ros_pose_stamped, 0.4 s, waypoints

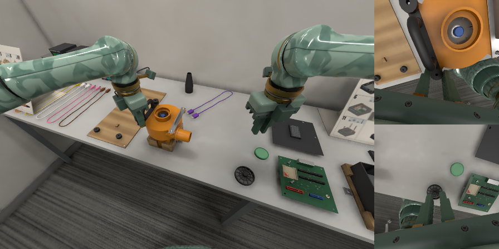R 441 -210 981, 0 -2 -100, 17 -99 2, 14. L 510 162 946, 0 1 -100, -77 -64 0, 22. Base. Head 0 48. Camera 179 0 1291, 67 0 -74, 0 -100 0
right_pose: {position: {x: 0.4412, y: -0.2100, z: 0.9806}, orientation: {x: 0.996, y: 0.083, z: 0.001, w: 0.012}}
right_gripper: {position: 0.0139}
left_pose: {position: {x: 0.5105, y: 0.1624, z: 0.9460}, orientation: {x: -0.905, y: 0.426, z: 0.001, w: 0.003}}
left_gripper: {position: 0.0224}
base: {forward: 0.0000, left: 0.0000, turn_left: 0.000}
head: {pan: -0.001, tilt: 0.836}

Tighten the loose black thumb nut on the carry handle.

right_pose: {position: {x: 0.4410, y: -0.2103, z: 0.9807}, orientation: {x: 0.996, y: 0.083, z: 0.001, w: 0.012}}
left_pose: {position: {x: 0.5097, y: 0.1614, z: 0.9455}, orientation: {x: -0.918, y: 0.396, z: 0.000, w: 0.000}}
left_gripper: {position: 0.0371}
